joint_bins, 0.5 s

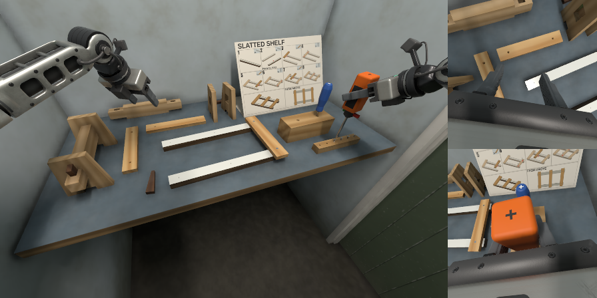R joints 47 54 -19 73 -100 63 -30, 619 -421 198, 74 34 -58, 42 -91 0, 42. L joints 83 32 -72 63 -108 70 13, 671 211 171, 48 -15 -86, -29 -96 1, 65. Torso joints 377. Base. Camera 123 -5 456, 74 -5 -68, -6 -100 0

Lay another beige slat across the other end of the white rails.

128 128 128 128 128 128 128 3 123 132 120 115 114 144 183 150 128 128 128 128
